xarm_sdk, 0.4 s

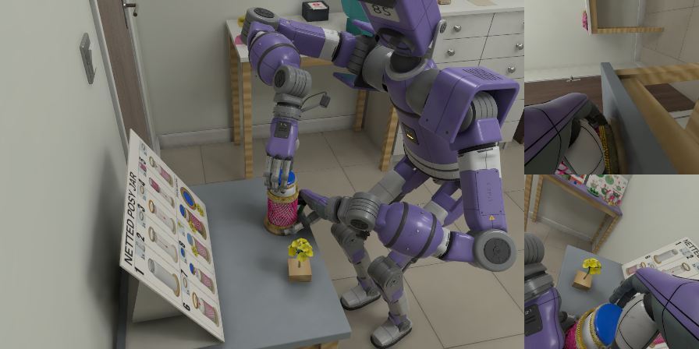R 484 49 933, 0 -1 -100, 69 72 0, 72, tips 15 3 124, 21 90 125, 4 90 125, -13 91 122. L 483 50 790, 79 -30 -53, 31 95 -8, 72, tips 4 -4 123, 14 -91 124, 3 -90 125, -12 -89 122. Camera 933 779 1588, -37 -70 -60, -88 47 0
right.set_servo_cartesian([484.4, 49.2, 932.9, -179.8, 0.3, 136.1])
right.set_gripper_position(637)
right.move_thumb(15.3, 3.2, 124.5)
right.move_index(20.9, 90.0, 125.5)
right.move_middle(4.1, 90.4, 125.2)
right.move_ring(-12.6, 90.8, 121.8)
left.set_servo_cartesian([483.0, 50.3, 789.6, -171.7, 57.7, 168.9])
left.set_gripper_position(637)
left.move_thumb(4.1, -3.6, 123.1)
left.move_index(13.6, -90.8, 123.8)
left.move_middle(2.6, -90.3, 125.1)
left.move_ring(-12.1, -89.2, 121.7)

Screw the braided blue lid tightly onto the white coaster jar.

right.set_servo_cartesian([488.1, 47.7, 932.0, -180.4, -0.3, 162.7])
right.set_gripper_position(635)
right.move_thumb(15.3, 2.9, 124.5)
right.move_index(20.9, 89.8, 125.5)
right.move_middle(4.3, 90.7, 125.2)
right.move_ring(-12.5, 90.4, 121.8)
left.set_servo_cartesian([484.5, 51.0, 770.7, -174.6, 55.9, 166.4])
left.set_gripper_position(505)
left.move_thumb(15.4, -6.2, 124.3)
left.move_index(20.6, -88.1, 125.5)
left.move_middle(4.4, -88.0, 125.1)
left.move_ring(-12.1, -89.0, 121.7)
